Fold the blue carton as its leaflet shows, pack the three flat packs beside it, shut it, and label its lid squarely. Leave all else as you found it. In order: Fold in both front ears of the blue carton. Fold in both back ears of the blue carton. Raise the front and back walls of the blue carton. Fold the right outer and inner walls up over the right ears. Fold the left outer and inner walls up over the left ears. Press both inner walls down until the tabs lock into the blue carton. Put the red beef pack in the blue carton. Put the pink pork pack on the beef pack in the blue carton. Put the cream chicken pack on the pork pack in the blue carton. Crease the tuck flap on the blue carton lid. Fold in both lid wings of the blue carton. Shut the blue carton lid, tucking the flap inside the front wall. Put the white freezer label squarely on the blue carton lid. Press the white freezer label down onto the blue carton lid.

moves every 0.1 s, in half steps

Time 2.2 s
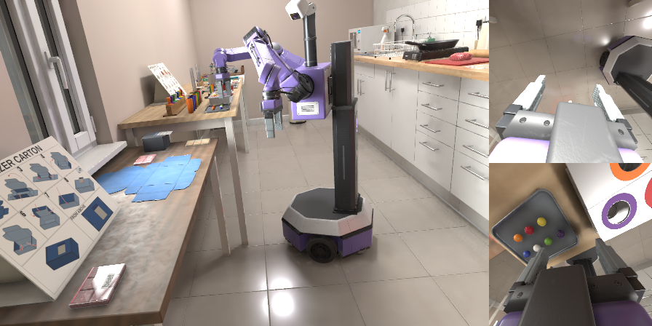C519 R468563736500600500537500593094e544512770 L522579559500600500537500593094e516493637

hold
B500500502
B500500506
B501500513
B502500521
L501500498 B502500528
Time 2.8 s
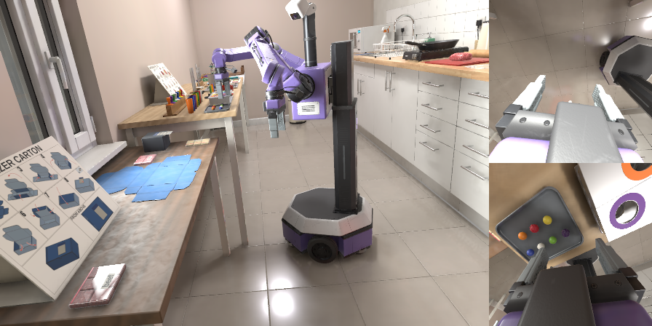C519 R466563732500600500534500594094e542512769 L526579557500600500535500594094e517493634

R499500497 B502500535
L503500499 B503500541
B503500547
B504500552
L502500501 B504500558
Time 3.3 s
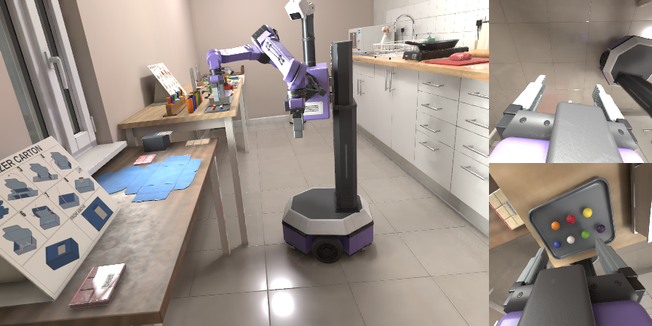C519 R460563712500600500520500598094e530512760 L546579548500600500520500598094e526493623

L503500499 B505500564
R501500498 B504500569
B505500573
B505500576
B506500580
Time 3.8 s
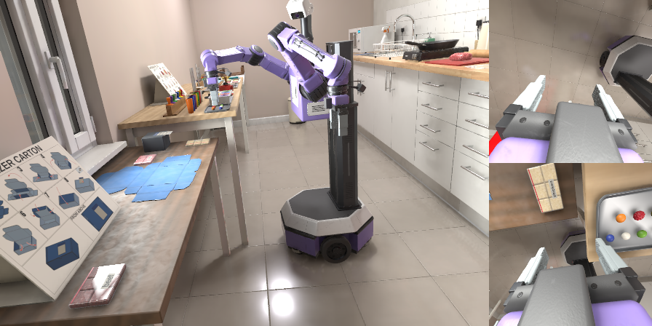C519 R458563679500600500496500600094e513512742 L581579541500600500496500600094e543493609

B506500583
L502500501 B506500586
B506501588
B506501590
B507501591
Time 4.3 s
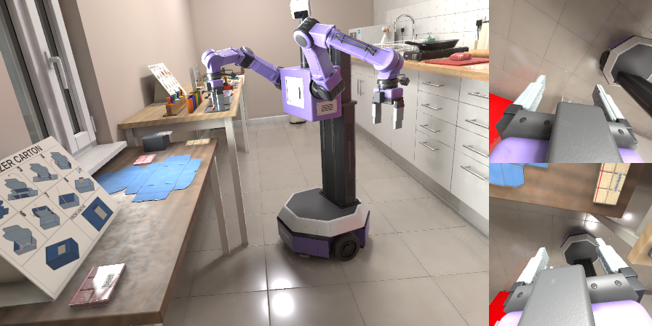C519 R466563638500600500466500594094e500512715 L625579544500600500466500594094e568493597

R500500500 B507501591
B506501591
B506501591
B506501590
B506501587
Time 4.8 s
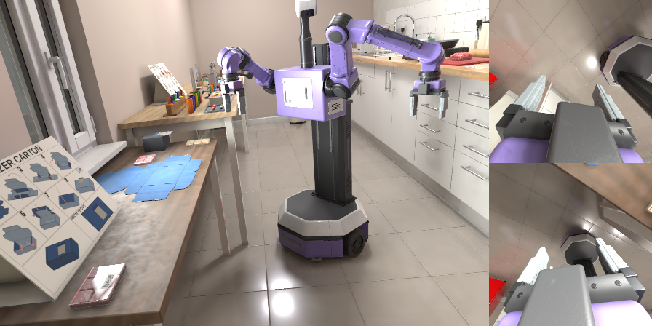C519 R487563600500600500438500578094e495512684 L668579561500600500438500578094e597493593

B506501584
B506501582
B506501579
B505501575
B505500570
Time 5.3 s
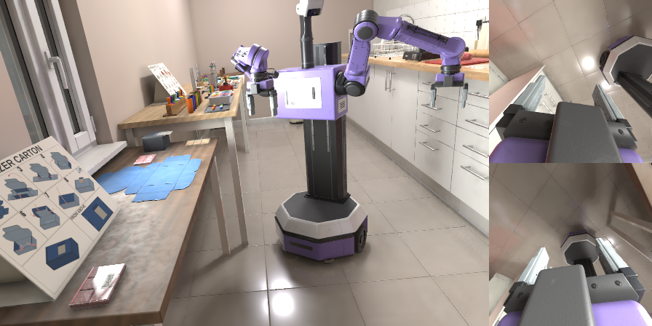C519 R516563573500600500418500557094e500512656 L700579587500600500418500557094e623493598

B504500566
B504500561
L498498499 B504500556
B503500550
R497500501 B503500544
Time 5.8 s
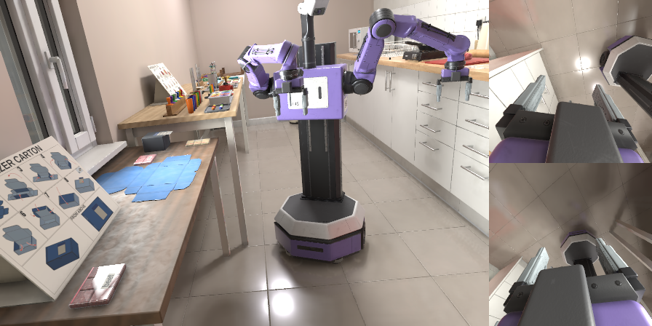C519 R541563559500600500408500539094e508512637 L718579612500600500408500539094e640493606

B502500537
L498500499 B502500531
B501500524
B502500518
R496500500 L499500497 B501500510
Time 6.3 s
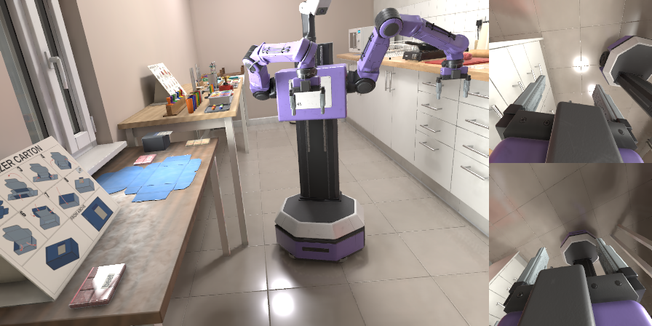C519 R554563555500600500404500529094e513512628 L725579625500600500404500529094e648493612

B501500504
B504500500
B511500500
B519500500
R500502496 B527500500
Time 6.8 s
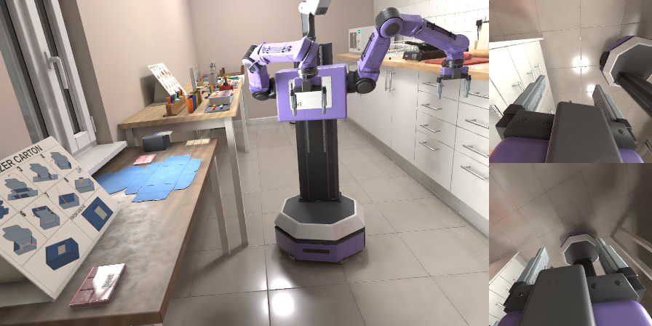C519 R554563551500600500404500528094e512512624 L724579623500600500404500528094e648493608

L499500497 B534500499
B541500499
B547500499
B552500500
B558500500
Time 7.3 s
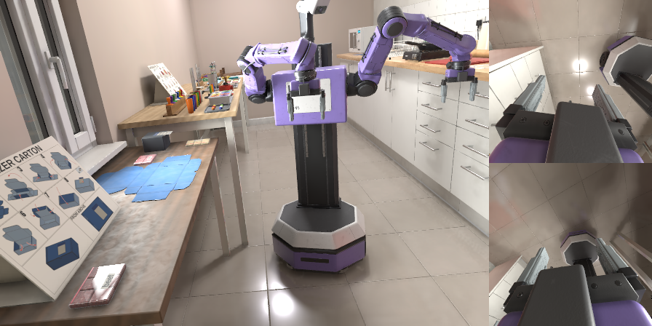C519 R548563531500600500404500528094e506512603 L718579602500600500404500528094e642493588

B563500501
B567500501
B570500501
B573500500
B575500501
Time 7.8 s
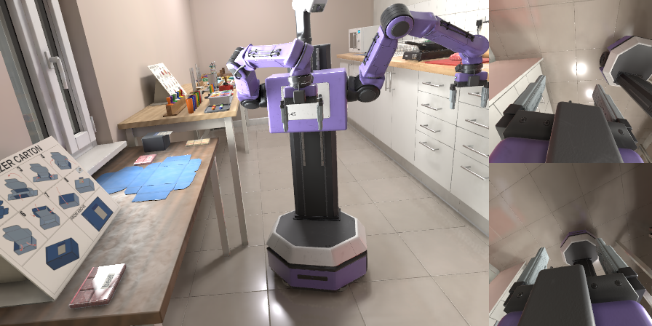C519 R538563497500600500404500528094e497512570 L709579569500600500404500528094e632493555

B577500501
B578500501
B577500500
B576500500
B574500501
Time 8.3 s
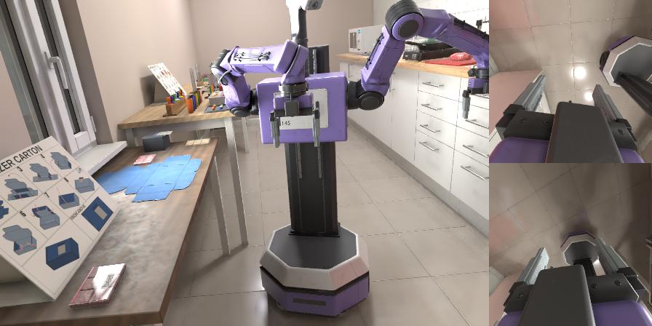C519 R528563459500600500404500528094e486512532 L698579531500600500404500528094e621493517

B572500501
B569500501
B565500500
B561500500
B555500500
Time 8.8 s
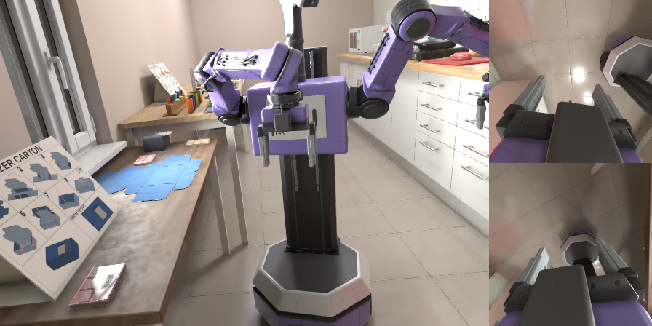C519 R518563426500600500404500528094e477512499 L689579498500600500404500528094e612493484

B550500501
B544500501
B538500501
B530500500
B523500500
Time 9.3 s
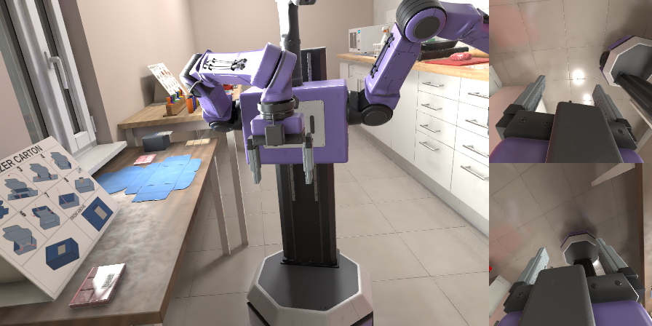C519 R513563405500600500404500527094e471512478 L683579478500600500404500528094e606493464

B516500500
B508500500
B502500498
B500500492
B501500483
